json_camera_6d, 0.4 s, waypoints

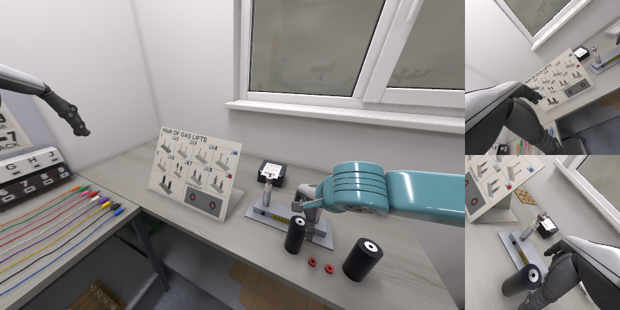R 194 172 432, 0 88 48, 10 -48 87, 71, tips 15 -11 123, 16 105 124, 6 44 76. L -305 -21 250, 0 88 48, -21 47 -86, 96, tips 15 12 123, 21 -106 124, 4 -106 125. Base. Head 12 29. Camera 500, 0 -88 -48
{"right": {"position": [0.194, 0.172, 0.432], "rotation": [-0.995, -0.048, 0.092, 0.104, -0.479, 0.872], "gripper": 0.071, "thumb": [0.015, -0.011, 0.123], "index": [0.016, 0.105, 0.124], "middle": [0.006, 0.044, 0.076]}, "left": {"position": [-0.305, -0.021, 0.250], "rotation": [0.979, 0.099, -0.181, -0.206, 0.472, -0.857], "gripper": 0.096, "thumb": [0.015, 0.012, 0.123], "index": [0.021, -0.106, 0.124], "middle": [0.004, -0.106, 0.125]}, "base": [0.000, 0.000, 0.000], "head": [0.207, 0.504]}

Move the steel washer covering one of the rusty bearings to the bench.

{"right": {"position": [0.192, 0.157, 0.430], "rotation": [-0.995, -0.048, 0.092, 0.104, -0.479, 0.872], "gripper": 0.068, "thumb": [0.015, -0.008, 0.124], "index": [0.015, 0.104, 0.124], "middle": [0.006, 0.043, 0.074]}, "left": {"position": [-0.305, -0.021, 0.250], "rotation": [0.978, 0.099, -0.181, -0.207, 0.472, -0.857], "gripper": 0.096, "thumb": [0.015, 0.012, 0.123], "index": [0.021, -0.106, 0.124], "middle": [0.004, -0.106, 0.125]}, "base": [0.000, 0.000, 0.000], "head": [0.207, 0.504]}
